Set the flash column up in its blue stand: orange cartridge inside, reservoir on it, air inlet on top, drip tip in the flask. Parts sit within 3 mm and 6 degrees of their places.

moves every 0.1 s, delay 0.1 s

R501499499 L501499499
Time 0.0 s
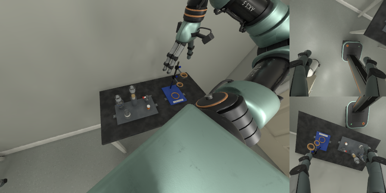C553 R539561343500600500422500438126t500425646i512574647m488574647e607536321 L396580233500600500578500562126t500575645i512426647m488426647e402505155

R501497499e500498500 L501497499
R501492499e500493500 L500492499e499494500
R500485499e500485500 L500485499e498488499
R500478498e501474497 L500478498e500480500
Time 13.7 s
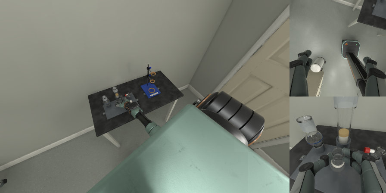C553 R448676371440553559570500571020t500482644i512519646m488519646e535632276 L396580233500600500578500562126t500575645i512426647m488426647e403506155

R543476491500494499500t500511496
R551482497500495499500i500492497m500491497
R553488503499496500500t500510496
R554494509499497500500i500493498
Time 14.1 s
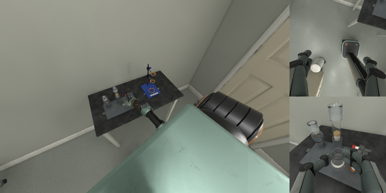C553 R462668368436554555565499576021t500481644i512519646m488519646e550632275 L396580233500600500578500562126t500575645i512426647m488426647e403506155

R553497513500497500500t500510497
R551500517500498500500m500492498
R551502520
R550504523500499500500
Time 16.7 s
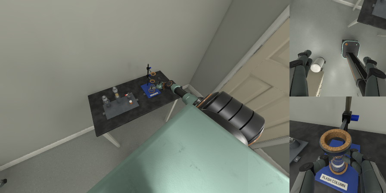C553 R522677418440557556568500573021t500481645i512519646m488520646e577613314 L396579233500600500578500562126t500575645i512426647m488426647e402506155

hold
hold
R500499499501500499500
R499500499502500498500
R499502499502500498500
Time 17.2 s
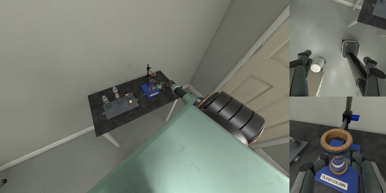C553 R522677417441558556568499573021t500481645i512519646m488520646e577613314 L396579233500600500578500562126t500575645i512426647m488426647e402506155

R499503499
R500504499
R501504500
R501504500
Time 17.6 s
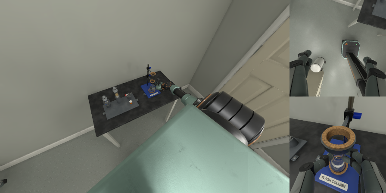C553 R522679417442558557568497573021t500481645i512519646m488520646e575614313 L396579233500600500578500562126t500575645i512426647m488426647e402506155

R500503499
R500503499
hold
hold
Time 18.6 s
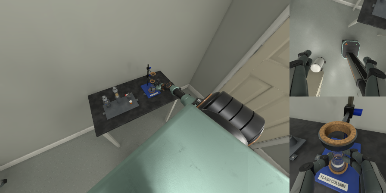C553 R522680417442558557568497573022t500480645i512520646m488520646e574614314 L396579233500600500578500562126t500575645i512426647m488426647e402506155

Rt500497500i500503500m500503500
Rt500496500i500504500m500504500
Rt500487500i500512500m500512500
R501498499t500480500i500520500m500519500
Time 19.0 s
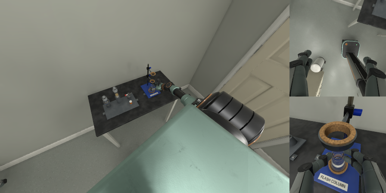C553 R522680417442558557568497573028t500478645i512522646m488523646e574614314 L396579233500600500578500562126t500575645i512426647m488426647e402506155

R504495495t500477500i500522500m500522500
R508491491t500484500i500516500
R513487487499500500500
R517482482499499499500
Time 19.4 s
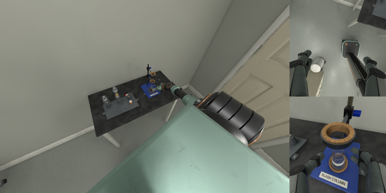C553 R524678415442558557568497573074t500454645i512545646m488545647e581613311 L396579233500600500578500562126t500575645i512426647m488426647e403506155

R516478473497497499500
R511475465495495498500
R498474461494494498500
R484474461494492499500
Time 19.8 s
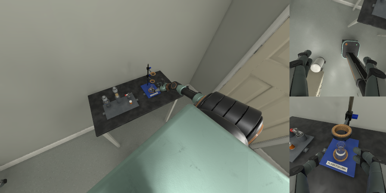C553 R529670404441562551565499576077t500452645i512546646m488547647e598601308 L396579233500600500578500562126t500575645i512426647m488426647e402506155

R469473466494491499500
R458471471495489499500
R451471478496489499500
R446469482496488499500
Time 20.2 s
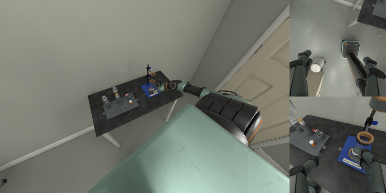C553 R518660392437566540556503583077t500452645i512546646m488547647e601596309 L396579233500600500578500562126t500575645i512426647m488426647e402505155

R443470488497488499500
R442471491498489499500
R441473494499489499500
R441475495500488499500
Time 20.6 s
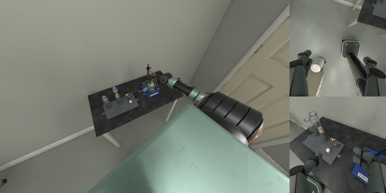C553 R491647386432569525541506591077t500452645i512546646m488547647e581611313 L396579233500600500578500562126t500575645i512426647m488426647e402505155

R440479496500487499500
R441484496501487498500
R445491496502486498500
R452497497503487499500
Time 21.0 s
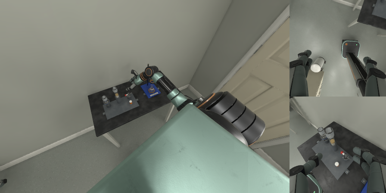C553 R467640384430570513523505597077t500452645i512546646m488547647e552619316 L396580233500600500578500562126t500575645i512426647m488426647e403505155

R462503497503489499500
R474506498503491499500
R486506499502493500500
R493505499
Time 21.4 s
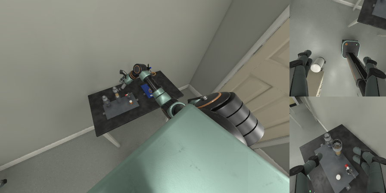C553 R452641384430571505508501600077t500452645i512546646m488547647e537618318 L397580233500600500578500562126t500575645i512426647m488426647e403506155

R498503499501499501500
hold
R502499500500500500500
hold
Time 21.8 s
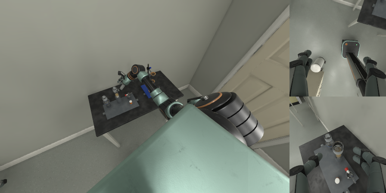C553 R450643383429570504506500600077t500452645i512546646m488547647e537618317 L397579233500600500578500562126t500575645i512426647m488426647e403506155

hold
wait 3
R502499500
hold
hold
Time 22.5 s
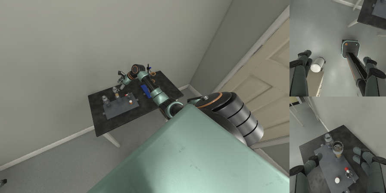C553 R451642384429571504506500600077t500452645i512546646m488547647e537618318 L397580233500600500578500562126t500575645i512426647m488426647e403506155

hold
R494505500t500509500i500491500m500491500
R487511500t500512500i500488500m500488500
R483515500t500512500i500488500m500488500
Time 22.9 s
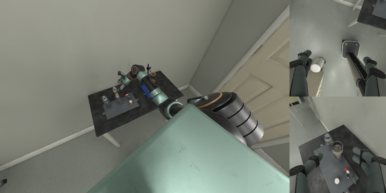C553 R448645384429571504506500600065t500459645i512540646m488541647e534618317 L396579233500600500578500562126t500575645i512426647m488426647e403506155

R482516500501499500500t500512500i500488500m500488500
R486513500t500512500i500488500m500488500
R491509500t500504500i500497500m500496500
R496504500t500509498i500493499m500493499
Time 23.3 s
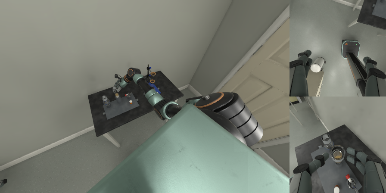C553 R443650384429571504505500600041t500471646i512529646m488529647e530617317 L397580233500600500578500562126t500575645i512426647m488426647e403506155

Rt500503500i500497500m500497500
Rt500509498i500493499m500493499
Rt500520493i500485496m500484496
Rt500531485i500476491m500476491
Rt500527488i500478492m500479492
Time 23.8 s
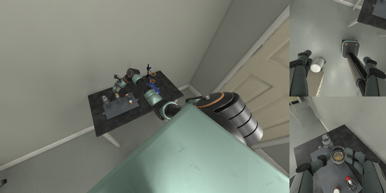C553 R442651384429571504505500600032t500476645i512525646m488525646e528617317 L397579233500600500578500562126t500575645i512426647m488426647e403506155

Rt500524490i500479493m500480493
Rt500521492i500481494m500482494
R501497499t500518494i500484496m500485496
R501492500t500516494i500485496m500486496
R501485500t500516495i500487497m500488497
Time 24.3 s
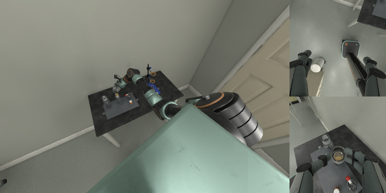C553 R442650384429571504505500600030t500477644i512524646m488524646e528617317 L397579233500600500578500562126t500575645i512426647m488426647e403506155

R501473500t500515495
R501462499t500514495i500488496m500489497
R501455499
R502452500t500514496i500488497
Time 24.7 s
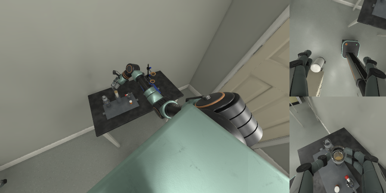C553 R442637384429571504505499600030t500477645i512524646m488524646e528615319 L397579233500600500578500562126t500575645i512426647m488426647e403506155

R505454501500501500500t500513496i500489497m500490497
R510453504500502500500
R520458508500502500500
R530459512500502500500
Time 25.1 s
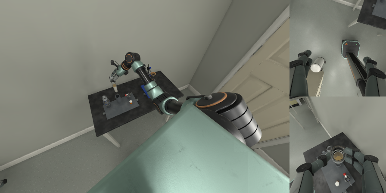C553 R446618386430571506507499600031t500476645i512524646m488524646e530611325 L397580233500600500578500562126t500575645i512426647m488426647e403506155

R538464515499502500500m500490498
R542465518
R544468519500501500500
R544470518
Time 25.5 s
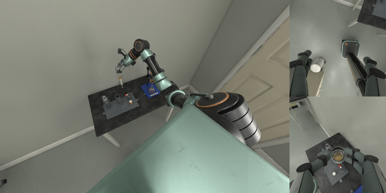C553 R462605393430571507510500600031t500476645i512524646m488524646e542604334 L397579233500600500578500562126t500575645i512426647m488426647e403506154

R544470518500501500500
R544471518
R545472518
R546473519
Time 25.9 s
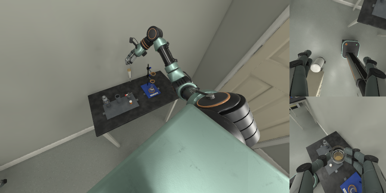C553 R480593401430571507510500599031t500476645i512524646m488524647e557594340 L397579233500600500578500562126t500575645i512426647m488426647e403506154

R547475519
R547478518
R548481519
R549485519500499499500
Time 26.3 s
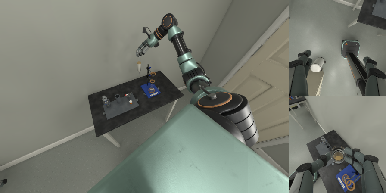C553 R497585408430571507510500599031t500476645i512524646m488524647e566586342 L396579233500600500578500562126t500575645i512426647m488426647e402506154

R548493519
R547501518500498499500
R539511515
R529517510501498500500
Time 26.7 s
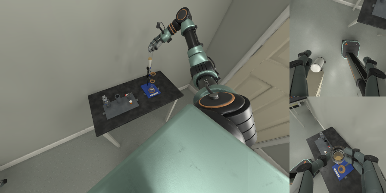C553 R518584416430572505508500600031t500476645i512524646m488524647e573577343 L396579233500600500578500562126t500575645i512426647m488426647e402506155

R517517505501498500500
R508512501
R502506499500499499500
hold
